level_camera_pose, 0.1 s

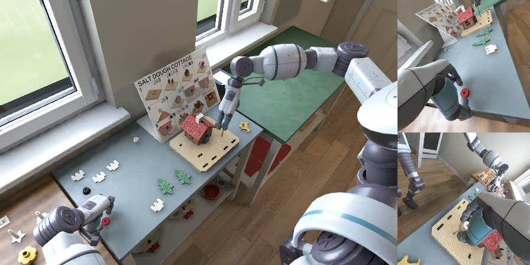R 173 816 773, -1 100 1, -48 0 -88, 30, tips 21 32 153, 30 81 155, 6 84 154. L -282 916 361, 0 100 0, -25 0 -97, 22, tips 24 -28 133, 25 -88 136, 9 -54 93. Base. Camera 926, 5 75 66, 100 -6 0
R543704443499600501452500412030t500500500i500500500m500500500 L430729340500600500475500403022t500500500i500500500m500500500 B500500500

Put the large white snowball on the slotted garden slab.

R543705443499600501452500412014t501507499i500494499m500497499 L430731340500600500475500403022
